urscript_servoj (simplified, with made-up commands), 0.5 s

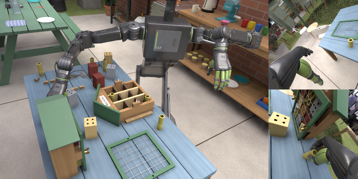R joints 69 72 -68 70 73 -54 17, 550 -570 84, 0 0 -100, 96 -29 0, 18, tips 17 31 125, 22 64 125, 4 66 125, -10 40 66, -21 39 60. L joints 107 45 -84 109 -105 87 -116, 501 161 267, 0 0 -100, -100 0 0, 96, tips 15 12 123, 21 -106 124, 4 -106 125, -13 -107 122, -28 -104 102. Torso joints 360. Base. Camera 1280 -285 771, -80 7 -60, 3 100 8
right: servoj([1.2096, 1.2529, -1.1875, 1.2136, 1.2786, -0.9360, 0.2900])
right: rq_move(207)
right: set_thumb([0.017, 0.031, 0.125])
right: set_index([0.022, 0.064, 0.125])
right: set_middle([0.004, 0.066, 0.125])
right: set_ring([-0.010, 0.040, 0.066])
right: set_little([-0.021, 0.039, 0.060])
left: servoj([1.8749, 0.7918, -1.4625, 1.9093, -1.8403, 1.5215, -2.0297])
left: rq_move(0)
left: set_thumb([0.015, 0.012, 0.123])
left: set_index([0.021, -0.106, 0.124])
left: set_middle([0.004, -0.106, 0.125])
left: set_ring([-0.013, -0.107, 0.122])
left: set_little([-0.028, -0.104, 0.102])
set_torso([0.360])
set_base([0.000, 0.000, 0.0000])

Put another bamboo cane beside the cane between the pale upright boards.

right: servoj([1.3234, 1.2797, -1.1165, 1.1882, 1.3053, -1.1015, 0.1904])
right: rq_move(245)
right: set_thumb([0.016, 0.044, 0.121])
right: set_index([0.022, 0.060, 0.124])
right: set_middle([0.004, 0.056, 0.121])
left: servoj([1.8751, 0.7923, -1.4623, 1.9102, -1.8402, 1.5217, -2.0293])
